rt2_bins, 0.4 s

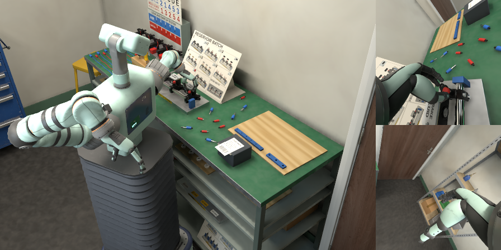R 353 -433 504, 0 0 -100, 100 0 0, 81, tips 13 -10 103, 18 89 104, 3 90 105. L 28 530 120, 1 -1 -100, -96 -29 -1, 24, tips 13 -20 105, 21 -58 105, 5 -57 105. Base. Camera 937 -1089 1284, -40 69 -60, 88 47 -4

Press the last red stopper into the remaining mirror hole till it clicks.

0 128 128 128 128 128 128 0 128 128 128 128 128 128 128 128 128 138 132 128 128 128 128 177 128 128 128 128 128 128 128 128 128 128 128 128
